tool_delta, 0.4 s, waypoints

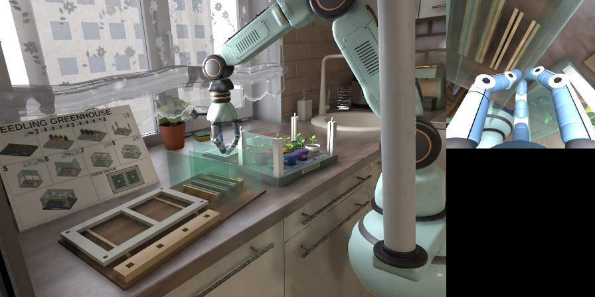R -14 272 915, 0 100 0, 63 0 78, 5, tips 0 -7 146, 10 7 147, -10 7 146. Base. Camera 397, -2 28 96, 100 7 0

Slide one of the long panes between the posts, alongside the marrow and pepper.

R500504443500500498495t500515490i492489494m507490494 B500500500
